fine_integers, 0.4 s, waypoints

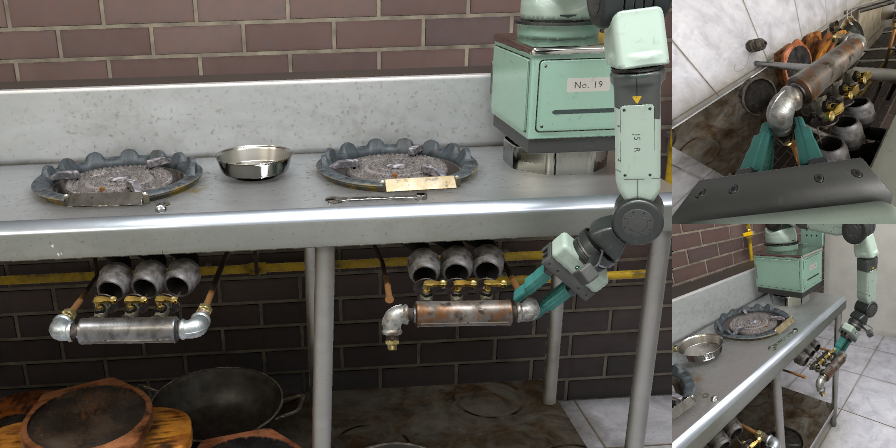R 136 313 717, 60 -30 -74, 74 -15 65, 31. Camera 513 1416 1256, -5 -94 -33, -100 6 -2
13570,31300,71689,19476,14899,4069,3098

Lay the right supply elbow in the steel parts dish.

13479,31587,72897,16783,14617,1134,0
